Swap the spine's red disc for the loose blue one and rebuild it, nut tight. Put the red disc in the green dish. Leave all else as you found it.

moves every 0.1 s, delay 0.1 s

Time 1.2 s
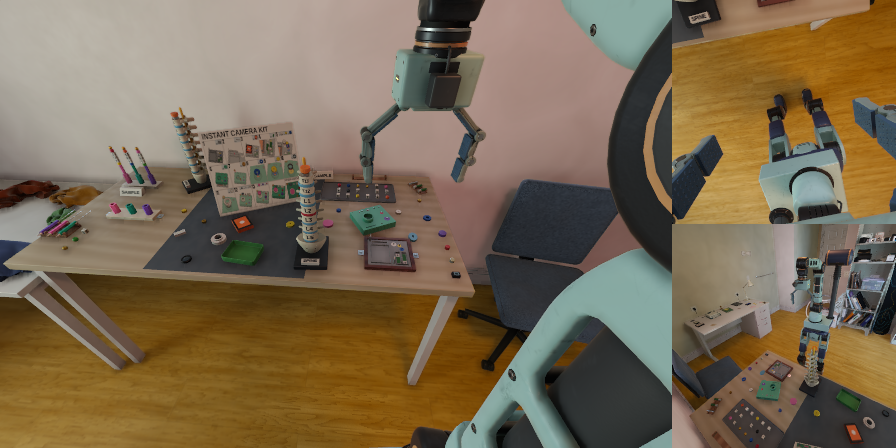C540 R531553343500600501600500500138e530501257

hold
B504502500
B513507500
B526514500
B538521500
B547526501
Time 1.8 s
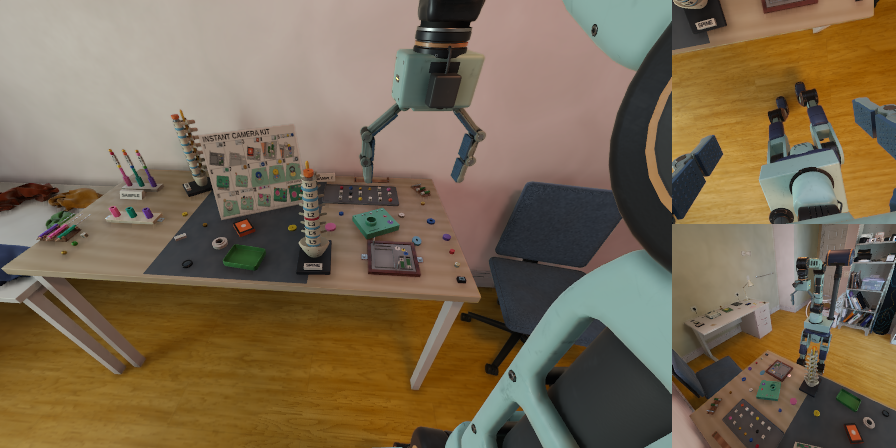C540 R531553343499600501600501500138e531501255

B552528501
B552528501
B549526500
B542523500
B531517500
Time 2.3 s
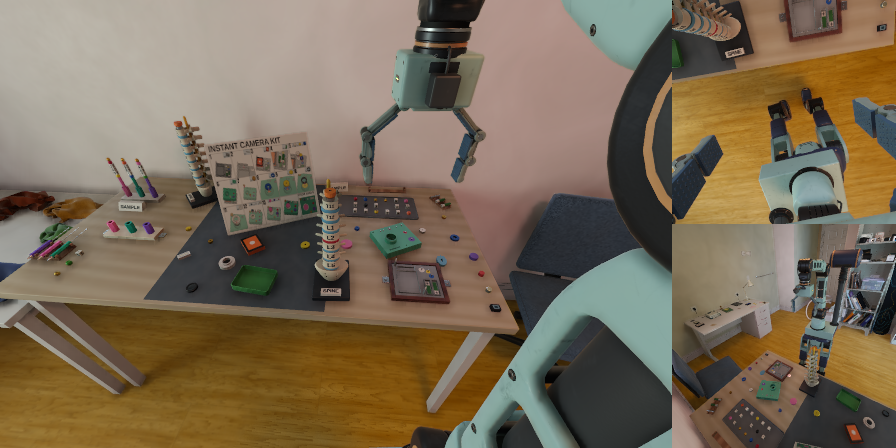C540 R531553343500600501600500500138e532501255

B519511500
hold
hold
hold
hold
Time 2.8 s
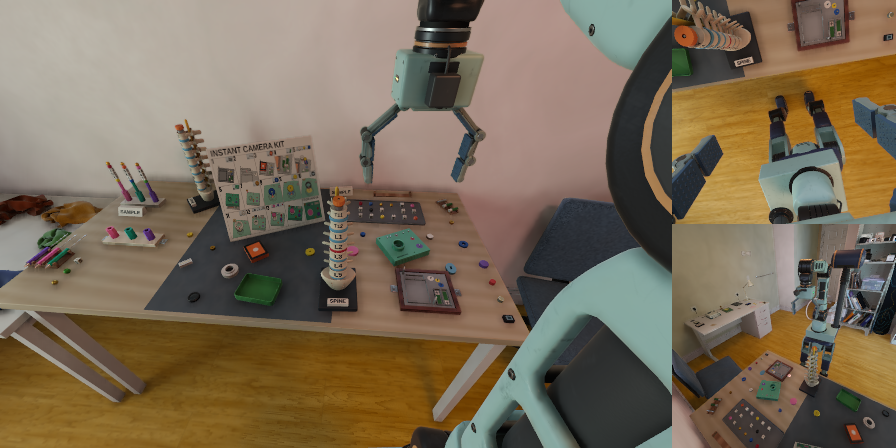C540 R531553343500600501600500500138e530501258

hold
hold
hold
R503502505501497500500
R506504511502494500500
R510506517505491501500
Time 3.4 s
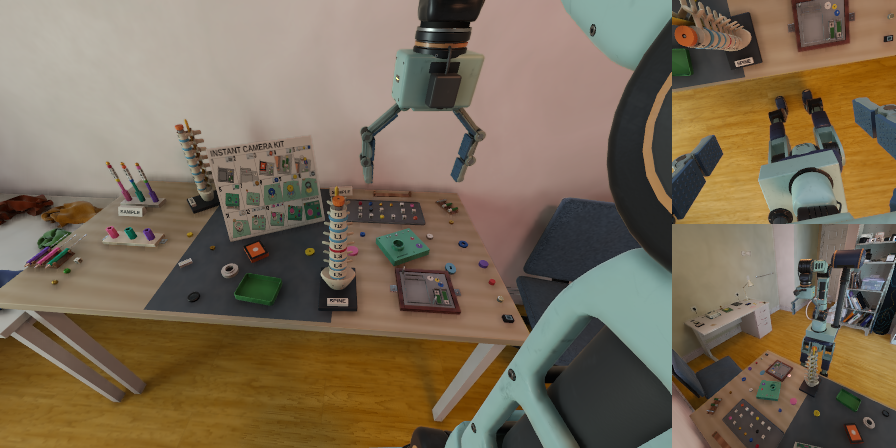C540 R531553344500600501600500502138e530501258

R512506520507489501500
R509504512505492500500
hold
R500500500501499500500
hold
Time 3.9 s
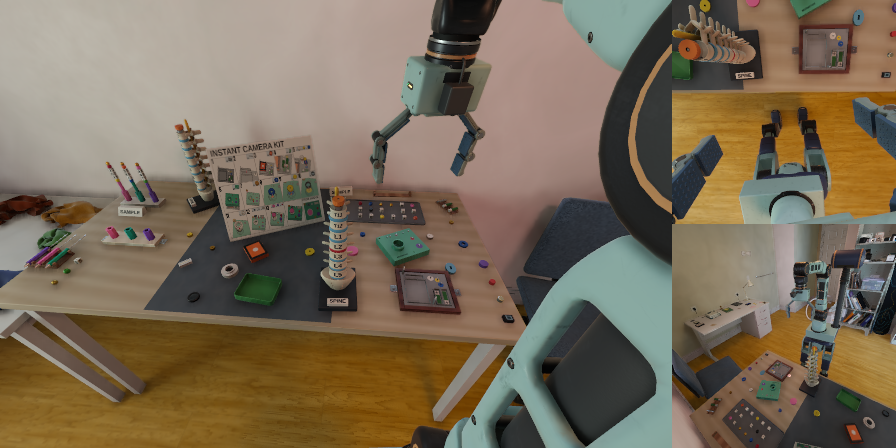C540 R536555351498600508599500516138e531501259

hold
hold
Re496500500
hold
hold
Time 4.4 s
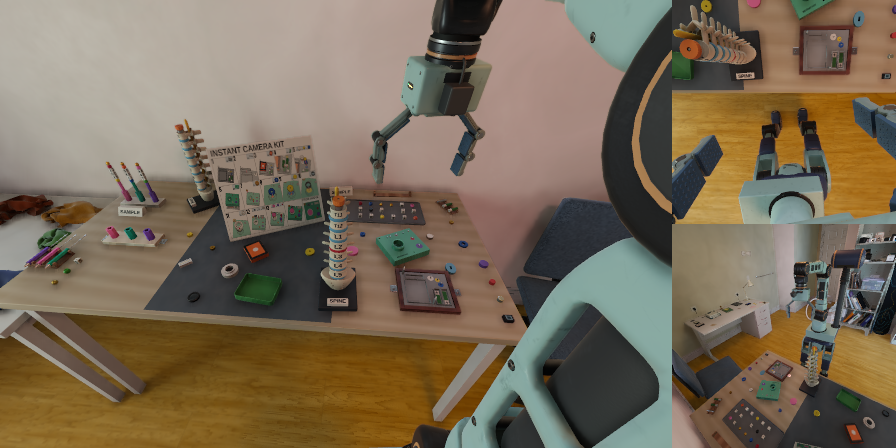C540 R535555351498600509599500516138e530501258

hold
hold
Re495500500
R500499500
hold
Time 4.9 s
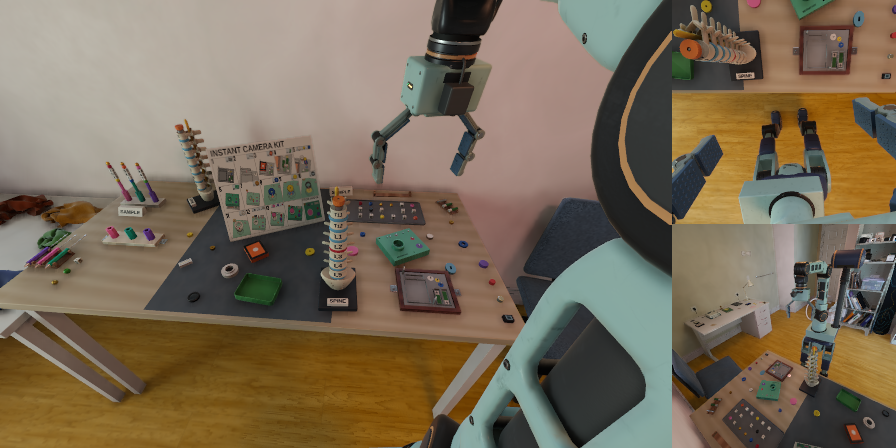C540 R535555351498600509599500516138e529501258

Re494500500
hold
Re492501500
R500500500500500501500
Re489501501
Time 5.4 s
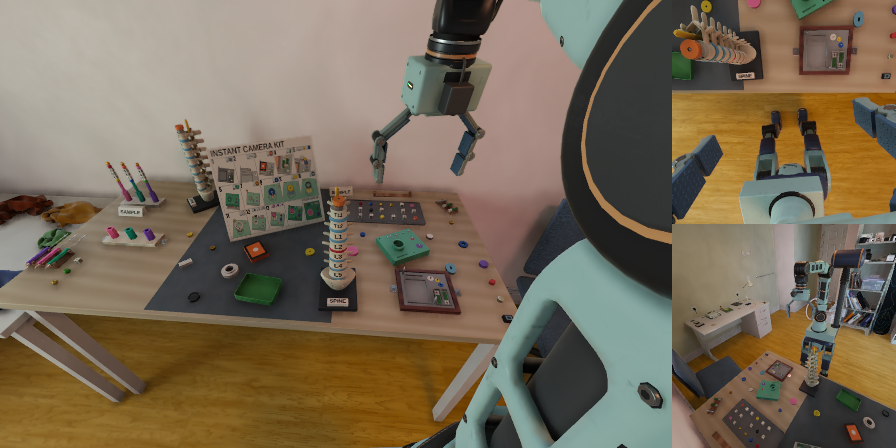C540 R535555351499600509599500516138e526501259

R500499500
Re480502502
Re473504504
Re460506507
Re465507509
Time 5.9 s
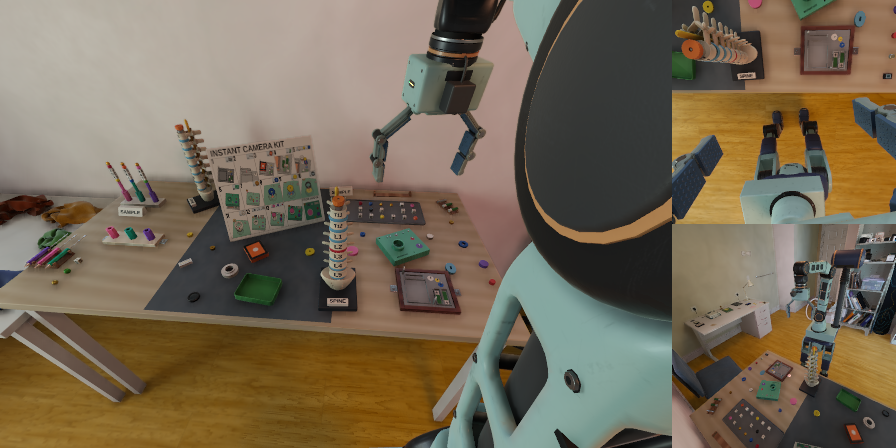C540 R535555351498600509599501516138e519502260

R502501503502498501460e470507507
R508504510507493502460e474506504
R506507518511488502460e498500496
R509507519513486504460e510497491
R510507518514487505460e502499494
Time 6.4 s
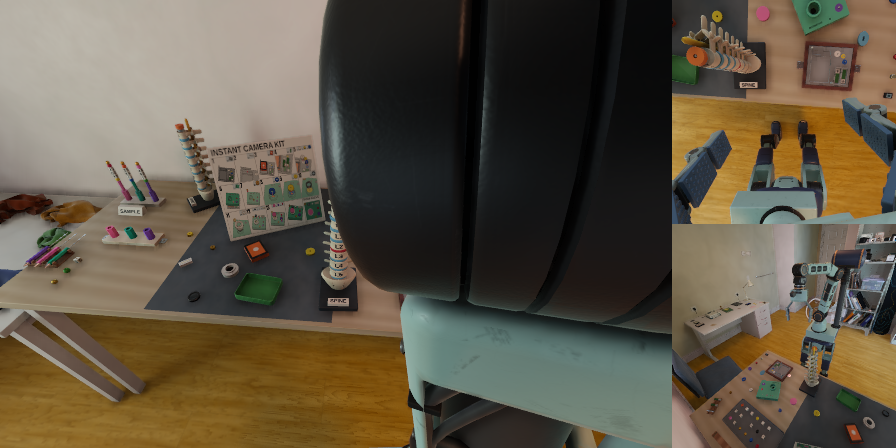C540 R537557355495598517597500526116e512503261

R505507517514487505460e495501498
R503507516514488506460e494501501
R503507515514489507460e501500500
R502508514514489508467e507499500
R499508513514489508500e514497500
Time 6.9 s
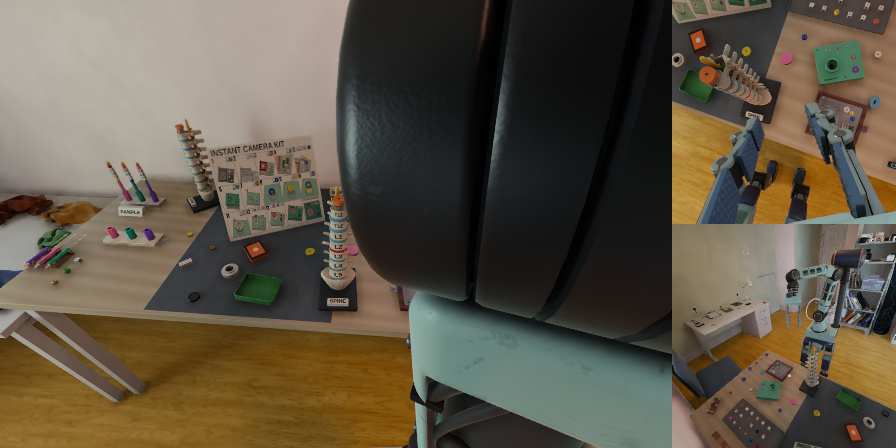C540 R540560363480591537589501546051e512503261

R499508513514489509500e523496498
R497509512513489509500
R495509510513489510500
R493509509512490511500
R492510508512490512500
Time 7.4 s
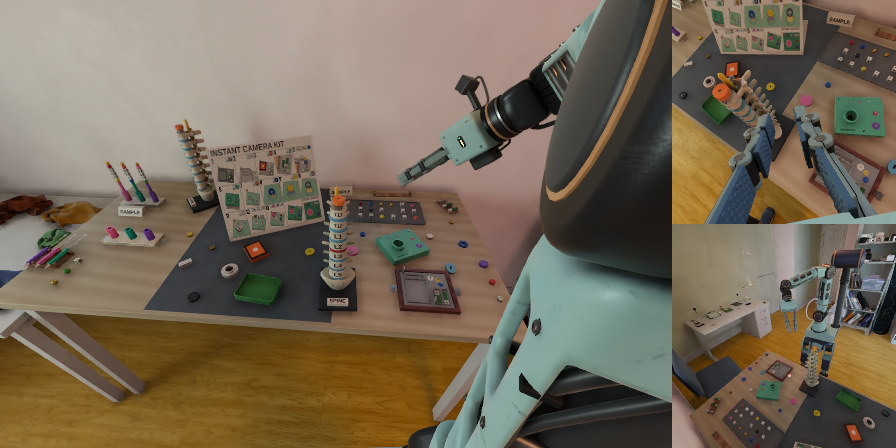C540 R539565370455572552576500565026e526501260

R492510506512490512500
R491510505511490512500
R489509504511490513500
R489510503510491513500
R489510502510491513500
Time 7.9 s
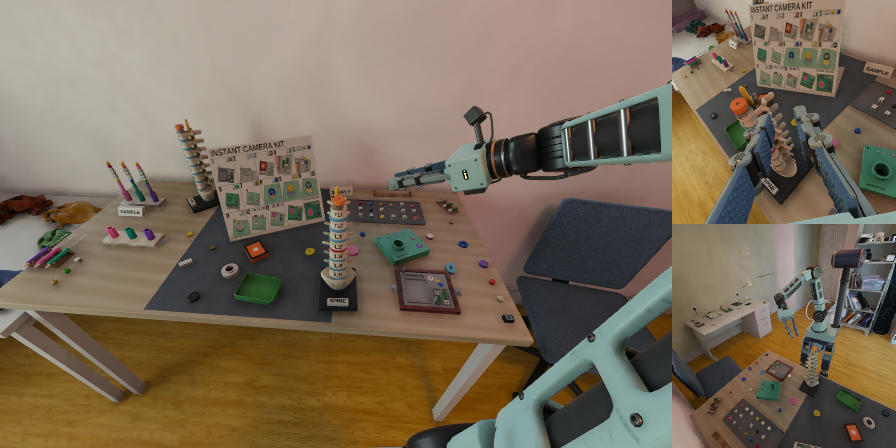C540 R535571374431547554562500579026e554504261

R488510501509491514500e560528511
R488511500509491515500e559533514
R489511499508491515500
R487511499507491514500
R488510499506493512500
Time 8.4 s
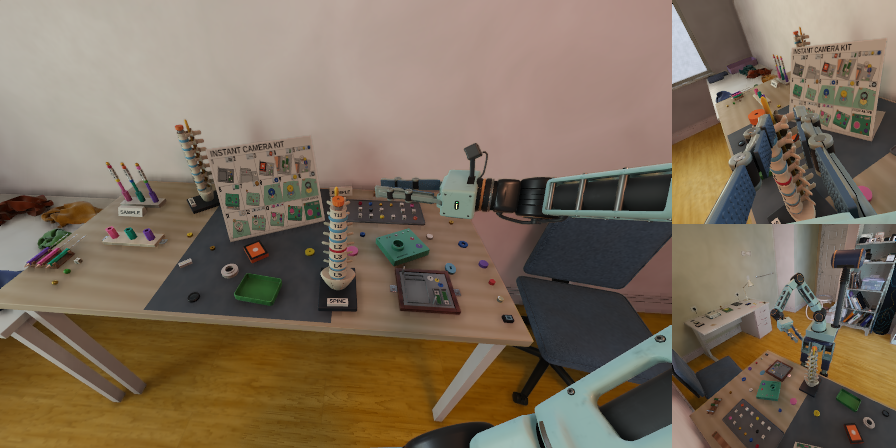C540 R528577375413517547547500588026e584519267

R490508498505495510500
R491506498503496507500
R490503501
R492501503
hold
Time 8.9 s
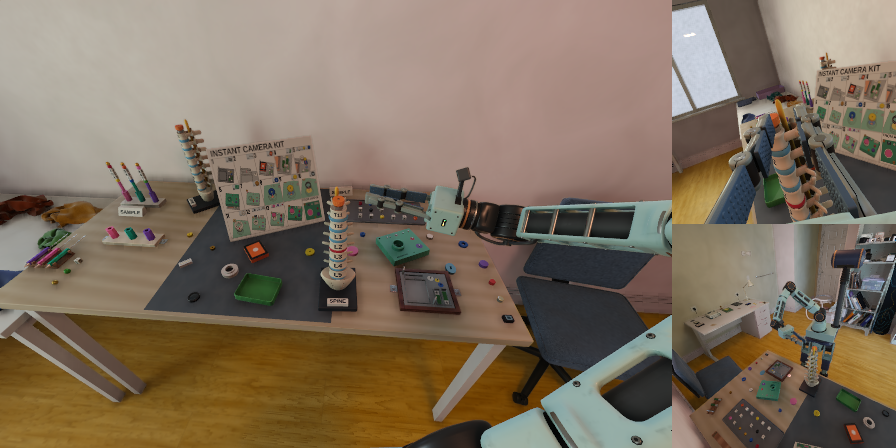C540 R522581374408500539539500592026e596533274

R499500500
hold
hold
R493499501
R485499502
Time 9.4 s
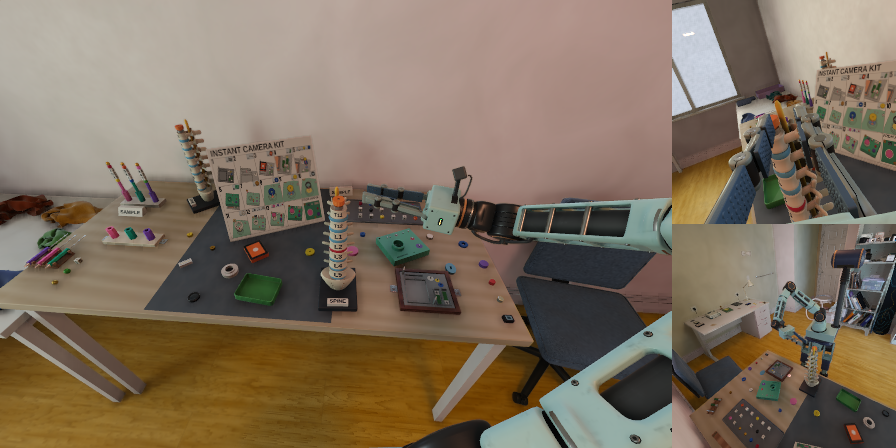C540 R521581375408500539539500592026e596533275

R474500504
R468500507
R470500508
R477500507
R486500505
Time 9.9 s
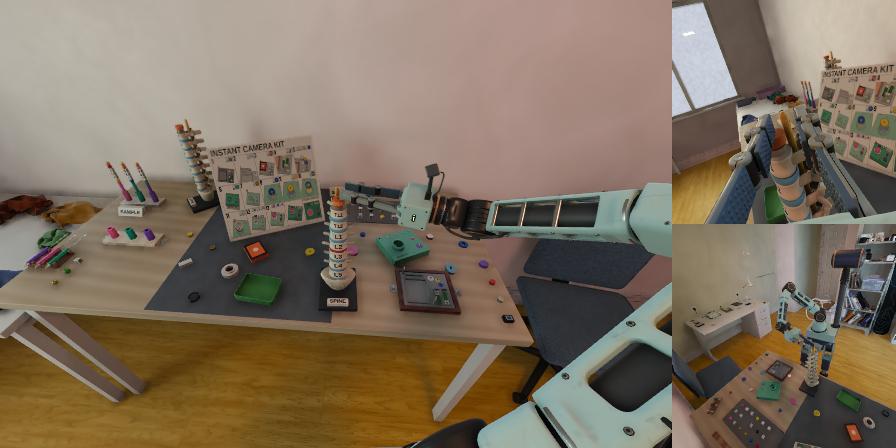C540 R507581378408500539539500592026e594533280

R491500503
R496500502
hold
hold
R501500500500500500474
hold
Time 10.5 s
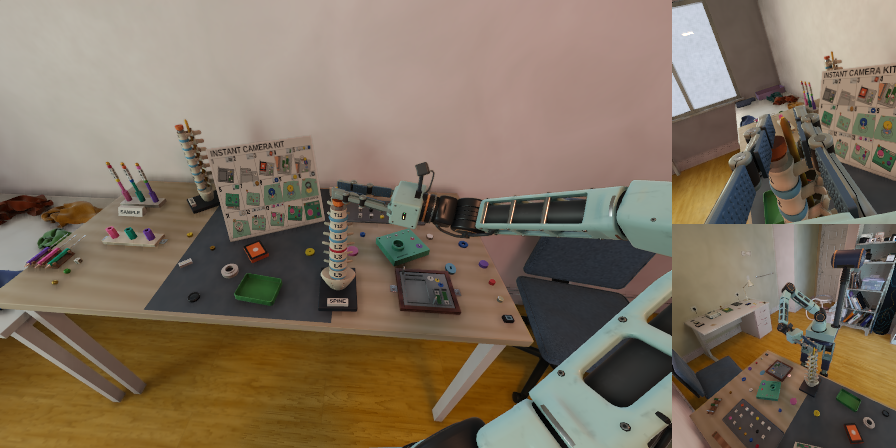C540 R504581379408500539539500592026e593533282

hold
hold
hold
hold
hold
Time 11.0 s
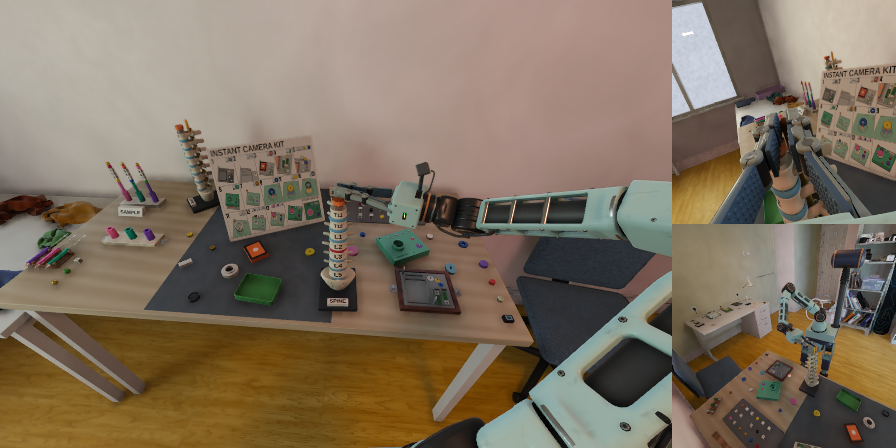C540 R504581379408500539539500592009e593533282

hold
R500493500
R500483500
R500469500
R500456500
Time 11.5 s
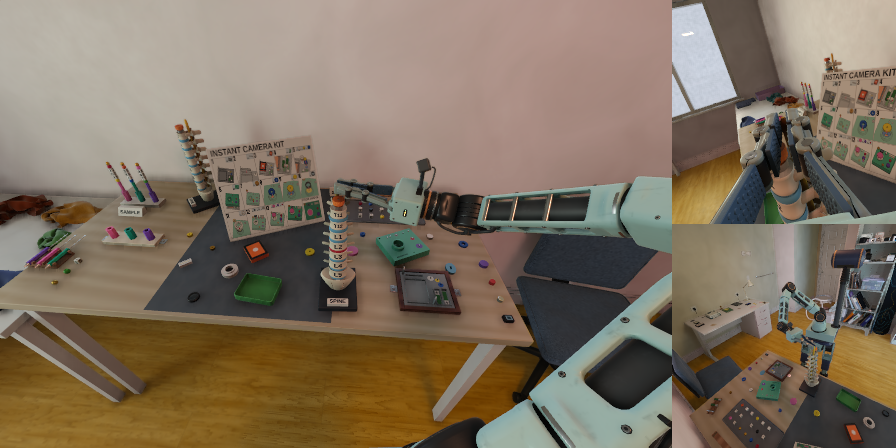C540 R504577379408500539539500592008e592532281

R500449500
R500446500
R500445500
R500445500
R500445500
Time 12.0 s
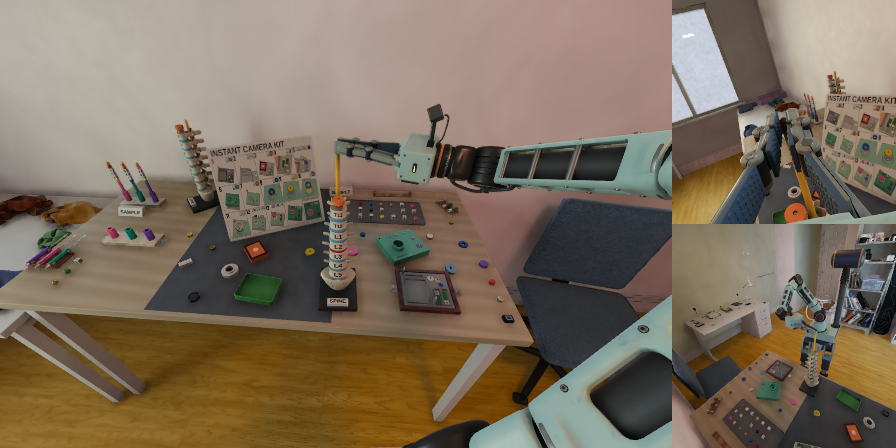C540 R504551380408501539539500592008e580518271

R500444500
R500446501
R500446501
R501451500
R499459499
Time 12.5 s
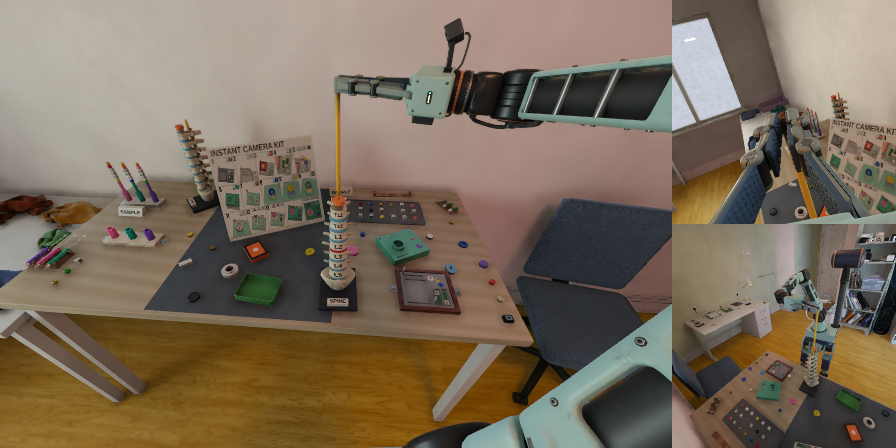C540 R504521380408501539539500592008e568510265

R490472497500496501500
R479483494500492500500
R465494489500488499500
R454501484500485497500
R449508482499484496500
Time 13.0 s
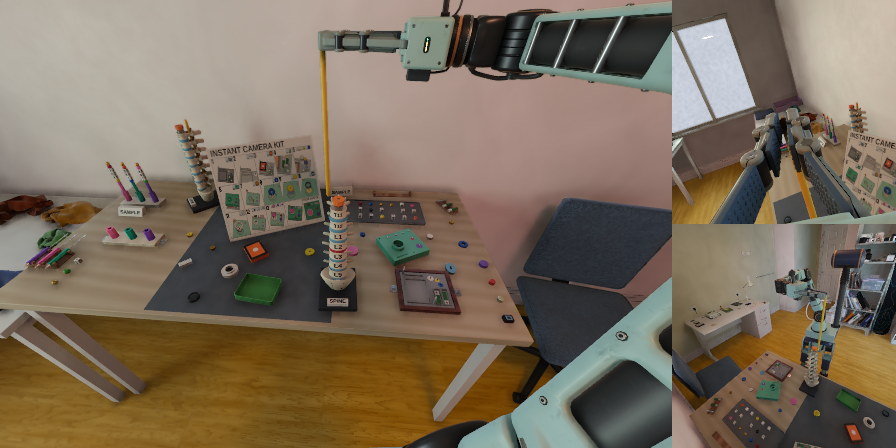C540 R495507376404502528528500596008e565509269

R449512481499483495500
R453516482500483494500
R454521482500483492500
R457526483500483491500
R461528484501484491500
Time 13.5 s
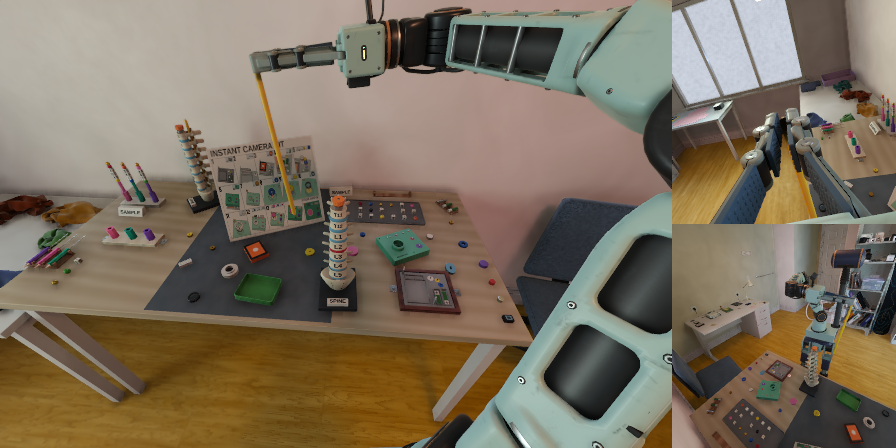C540 R468515367401512497497500600008e563513285

R466532485502484491500
R471535486502484491500
R476538488503484490500
R481537490504486490500
R489523494503492494500
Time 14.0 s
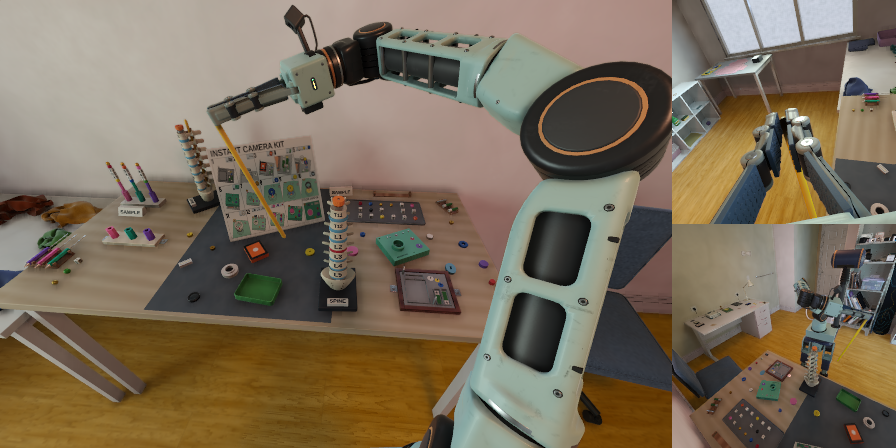C540 R452530360409527470469500595008e554521304

R497508498
hold
R501499500500500500500
hold
hold
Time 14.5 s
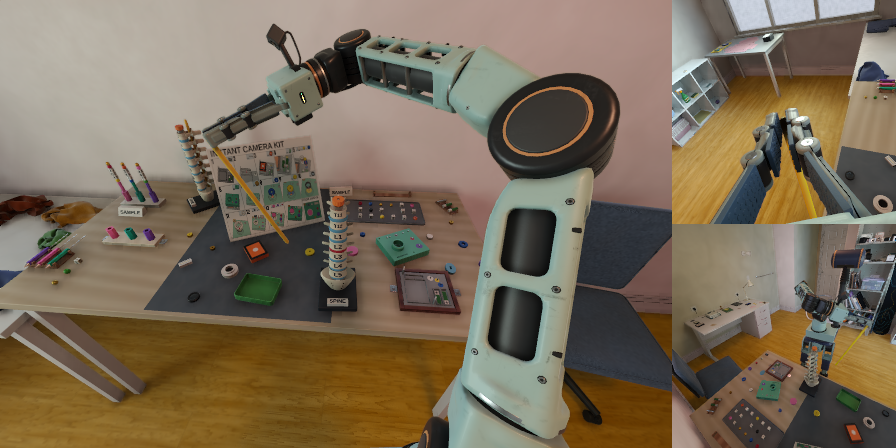C540 R448538358414535462460500591008e551523308

R496518497502494496500
R493536494504487491500
R492544495506485490500
R496543496507485490500
R501542496508486490500
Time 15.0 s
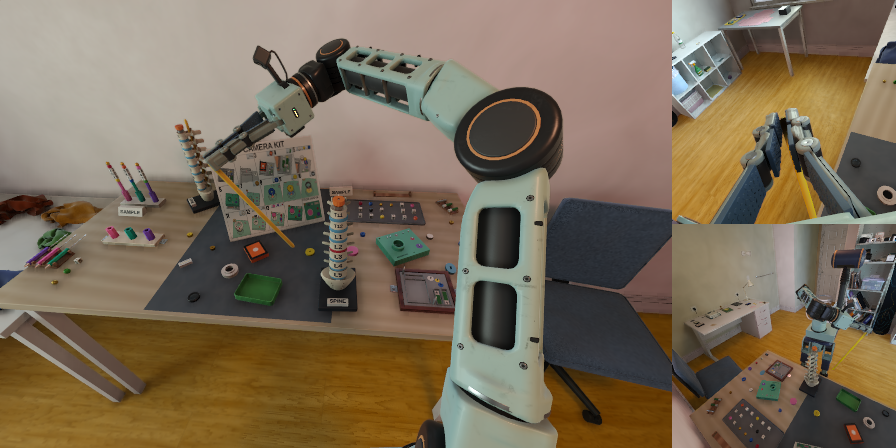C540 R446551356425545452446500584008e545528315

R502543498509486490500
R503543499509486490500
R505541499509487490500
R507541500510487491500
R508541500511487491500
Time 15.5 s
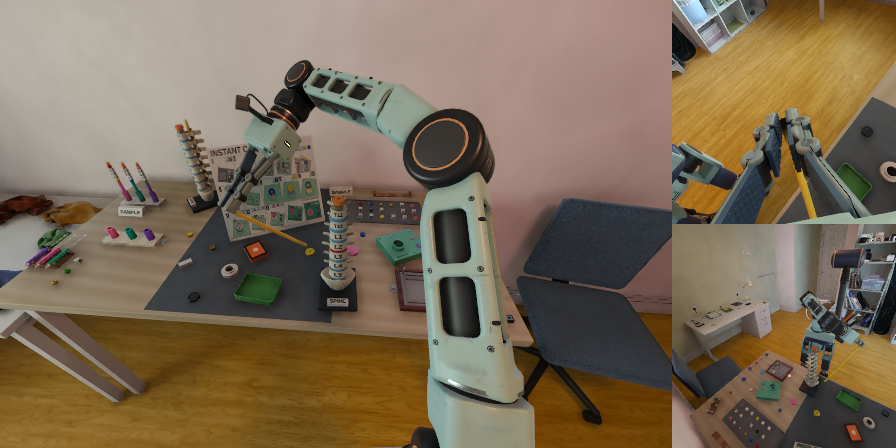C540 R447573355449565444426500567008e533534323

R509541501512487492500
R509541502512487493500
R510541502512487493500
R511542502513487493500
R511542503514488494500
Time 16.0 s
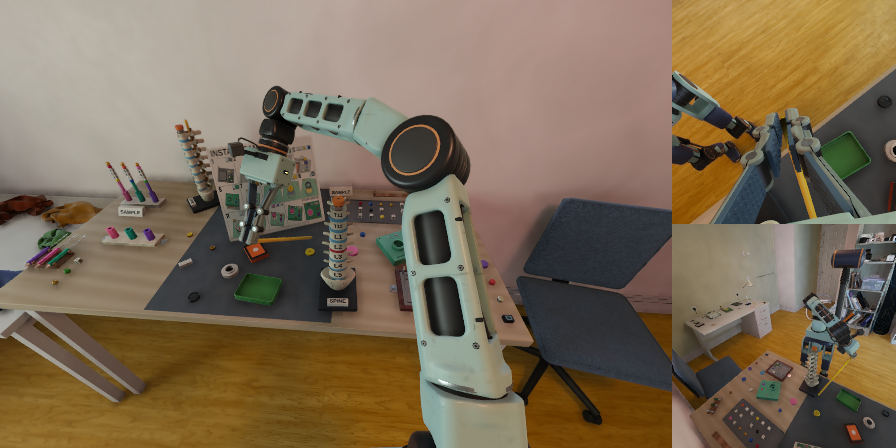C540 R452596356473582449412500547008e527536324

R511542503514488495500
R511543504514488495500
R511544504515488496500
R511546504515488497500
R511548504515488497500
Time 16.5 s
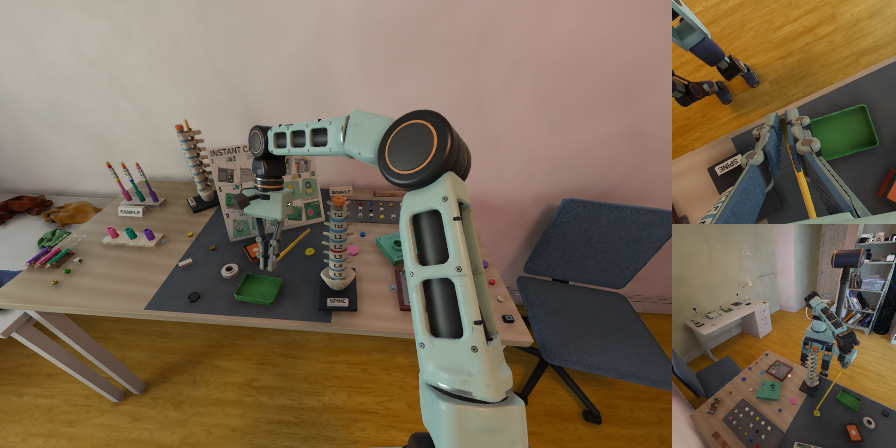C540 R458620357491594468403500526008e527534322

R510550504515489498500
R508552504515489499500
R507552503514490499500
R505551502512492500500
R502543501508495500500
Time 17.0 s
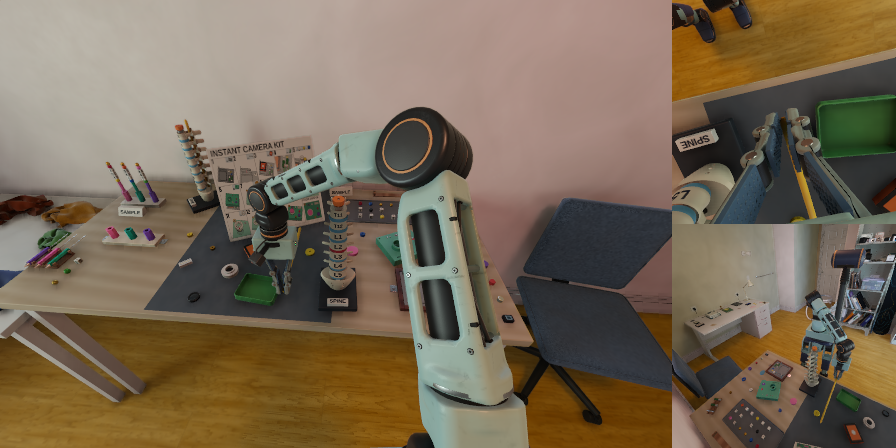C540 R463647360500600493400500505008e525533321

R500533500
R500523500
R500514500
R500506500
R500502500
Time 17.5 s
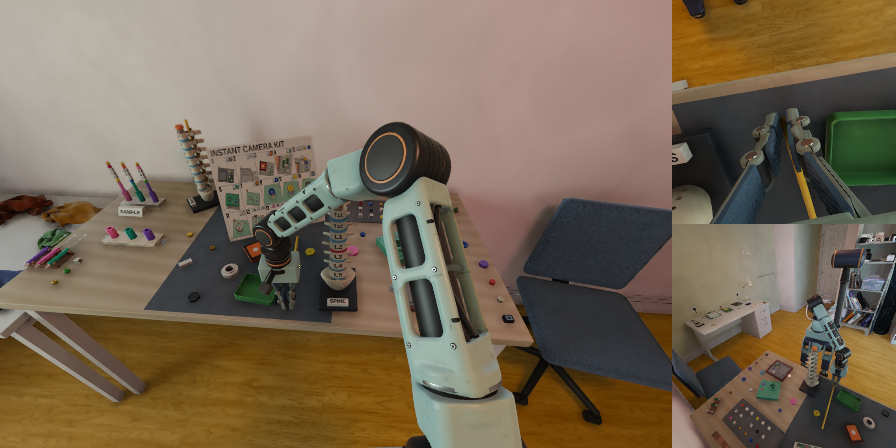C540 R463664360500600500400500500008e521538325

hold
hold
R500501500
R500503500
R500505500
R500505500
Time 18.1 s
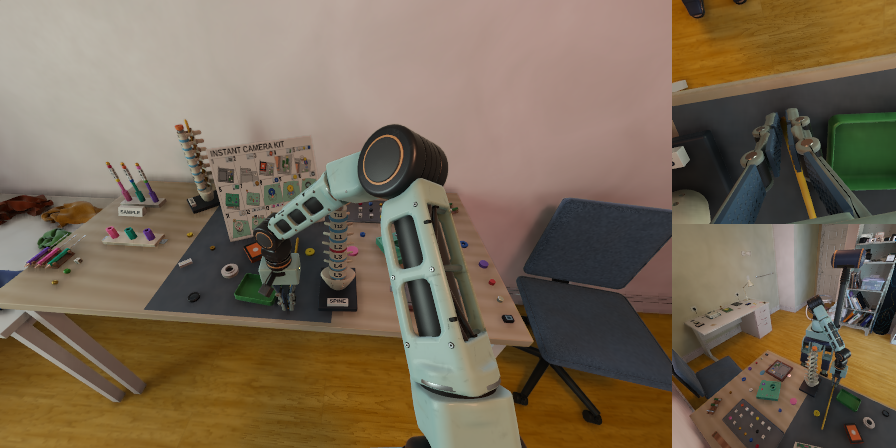C540 R463665360500600500400500500008e521539325

R500506500
R500506500
R500506500
R500500500
hold
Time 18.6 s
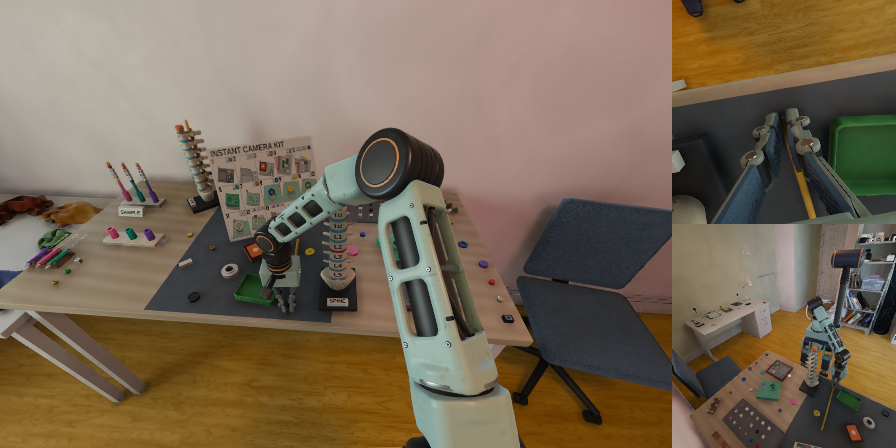C540 R463667360500600500400500500008e520540326

hold
hold
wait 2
R500500499500500500518
hold
hold
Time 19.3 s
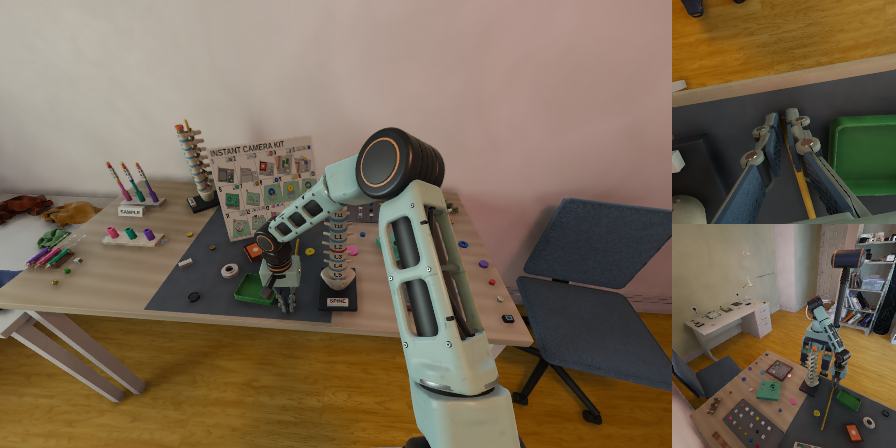C540 R463667360500600500400500500008e520540326

hold
hold
R500494500
R500485500
R500471501500505500500
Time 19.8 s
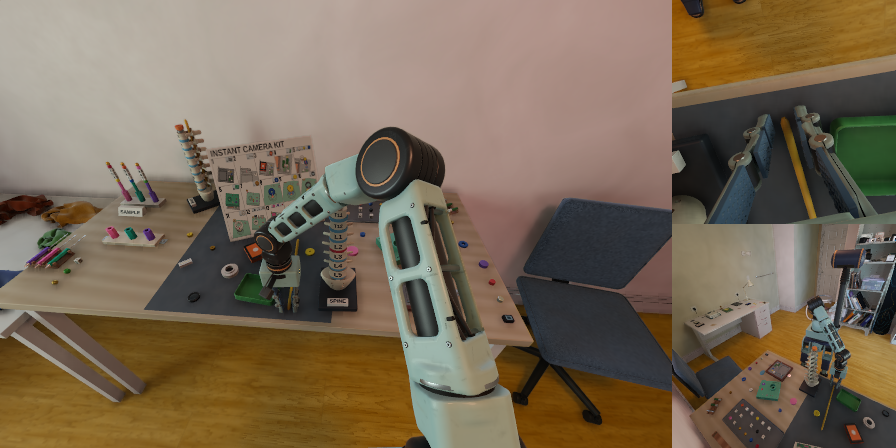C540 R463667360500600500400500500026e520539326

R500458502500511500512
R499451504500516500500
R498451505500518500500
R497454506499519500500
R497455507499519500500
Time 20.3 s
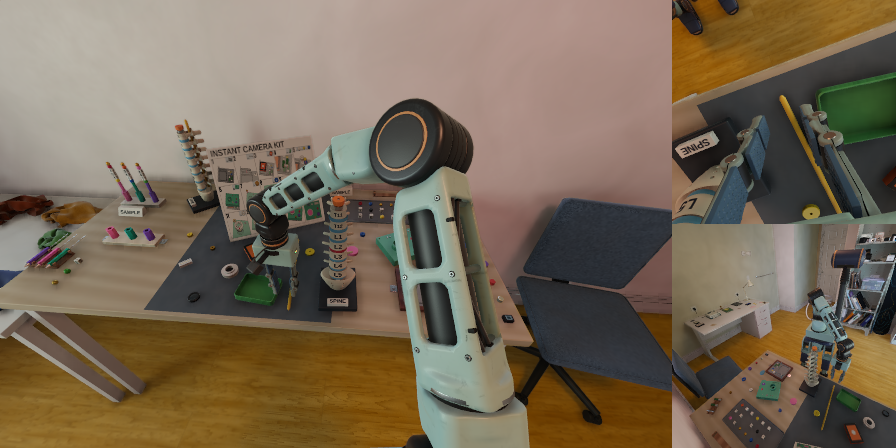C540 R463645361500600501402500521038e523528317

R497458507500519500500
R498460507500519499500
R500461508499519499500
R501462509499519500500
R504463509500520500500
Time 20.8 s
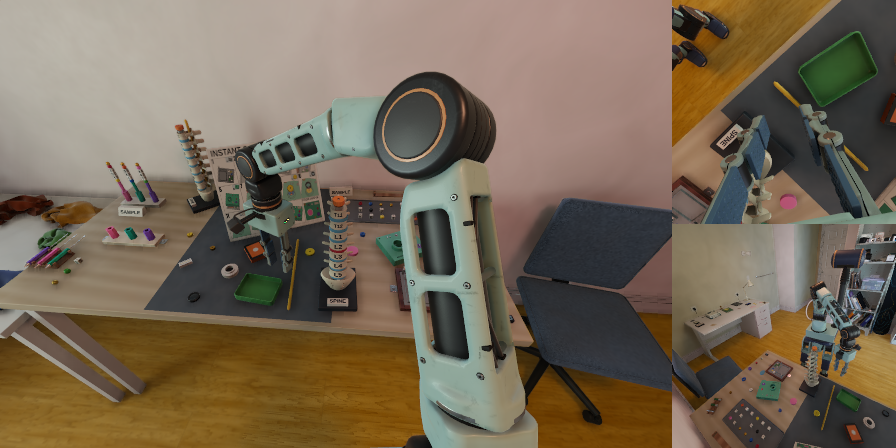C540 R462624364500600500414500552038e523521309

R506464508500519500500
R508463508500519500500
R511464509500519499500
R515465509500520499500
R518466509500519500500
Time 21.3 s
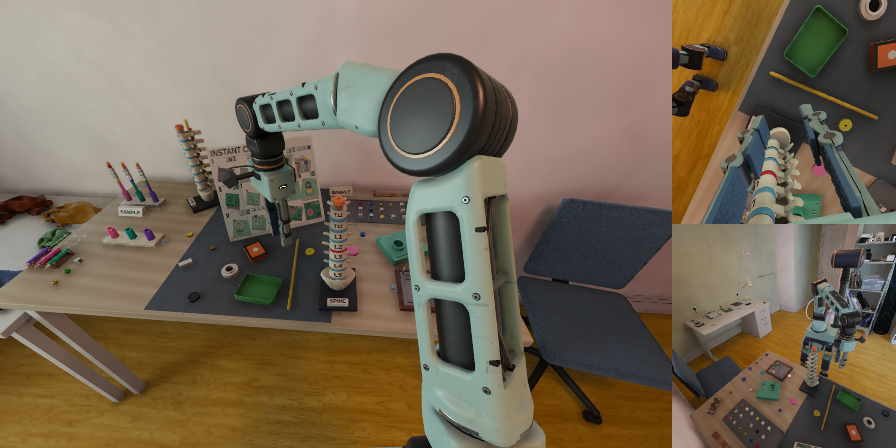C540 R466602369500600500441500581038e522517304

R523467508500519500500
R526468508500519499500
R531469508500519499500
R535471508500519500500
R541473508500519500500
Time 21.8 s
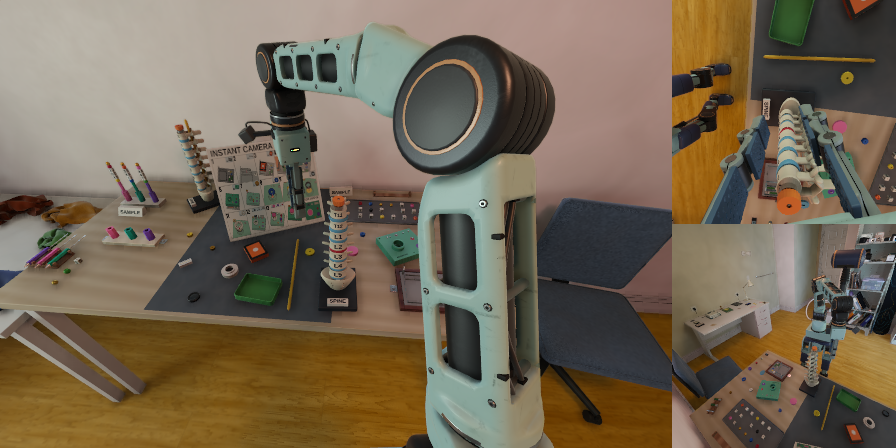C540 R478584373500600500474500596038e525514299

R543477506499517500500
R538483505499513499500
R530490503500509499500
R518498502500506499500
R508505501
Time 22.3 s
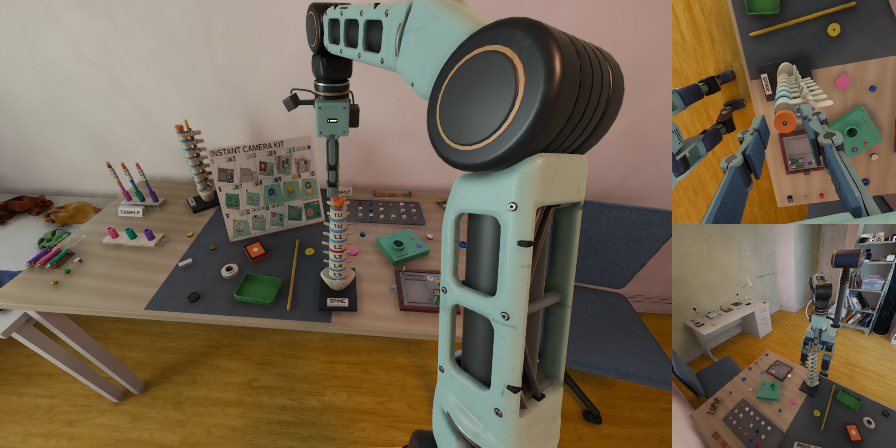C540 R499573376500600500501500600038e531511295

R502506500
R500503500
hold
hold
R499505499
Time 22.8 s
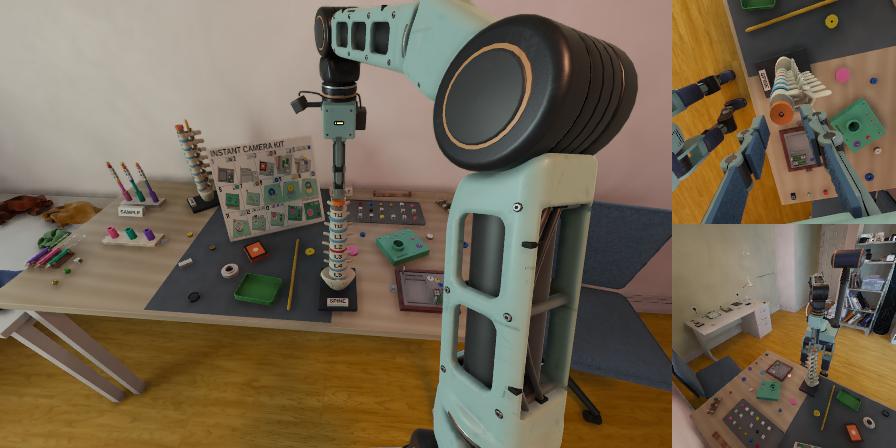C540 R501574376500600500504500600038e531511295

R499511497
R499515497
R499515498
R499512499
R500508500
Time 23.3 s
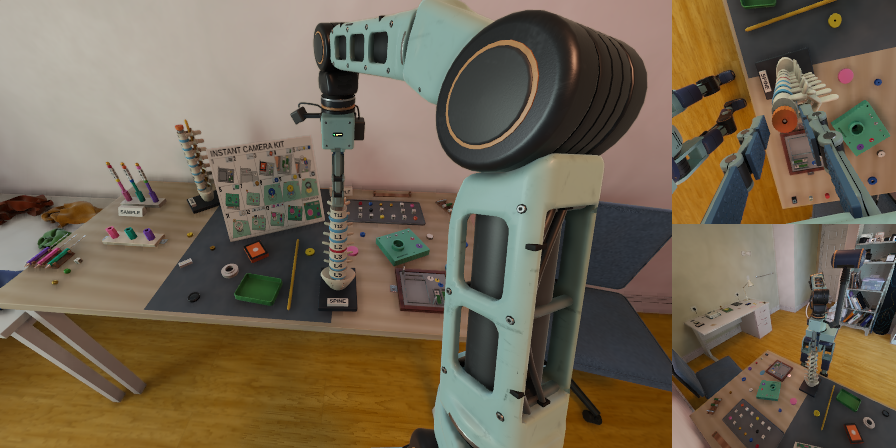C540 R500580375500600500504500600038e531511294

hold
R500501500
R500500500500500501485
hold
R500500500
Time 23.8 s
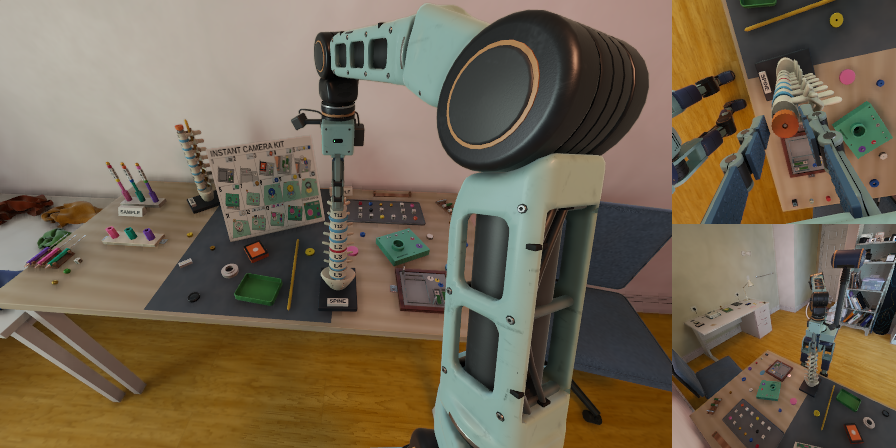C540 R500582375500600500504500600037e532511294

hold
hold
R499500499500500499494
hold
hold
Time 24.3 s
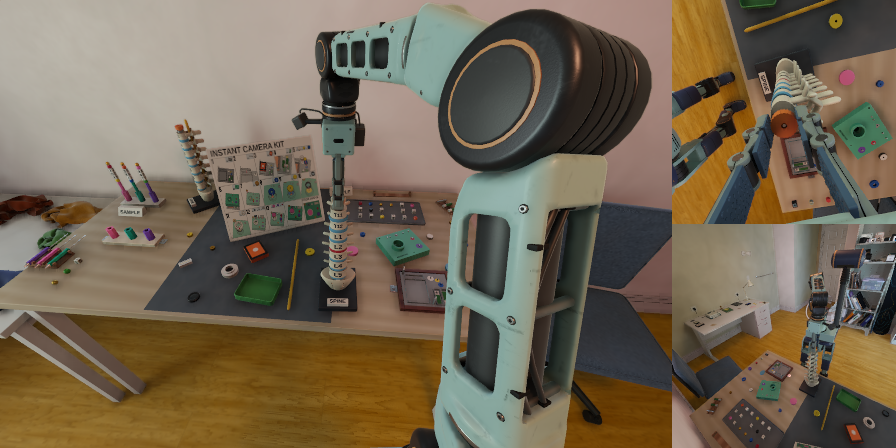C540 R500582375500600500504500600028e532511293

R499500499500489500500
R499500499500477500500
R499500499500467501500
R499500499500461501500
R499500500500458500500
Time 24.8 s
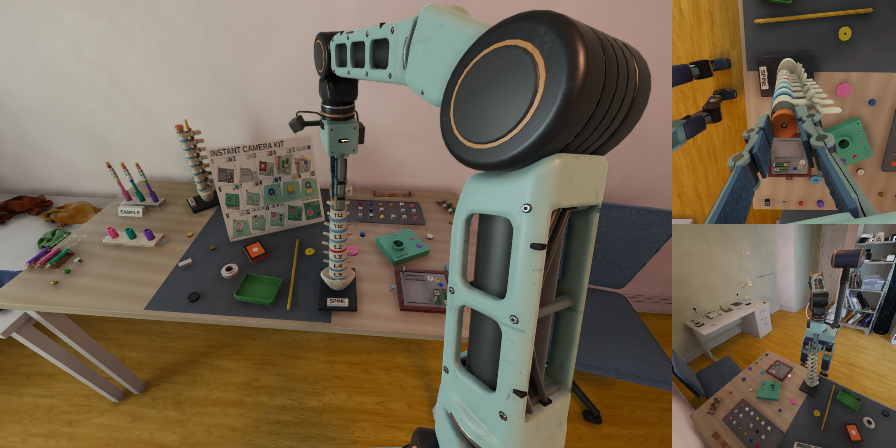C540 R500582375500600500475500597028e532511294

R499500500500459500500
R499500500500464501500
R499500500500472501500
R499500500500484500500
R499500500500494500500
